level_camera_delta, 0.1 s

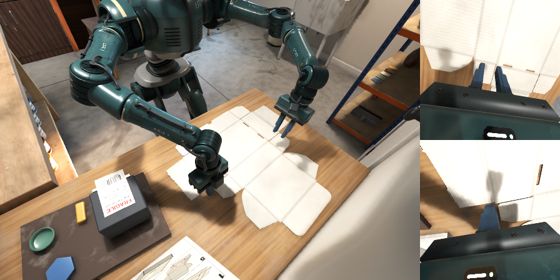R 32 597 272, 8 99 -11, 74 1 67, 0. L 279 532 473, -19 97 -17, -67 0 74, 24. Base. Camera 610, 4 78 62, 100 -5 0

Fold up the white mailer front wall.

R503500502 L500500500 B500500500
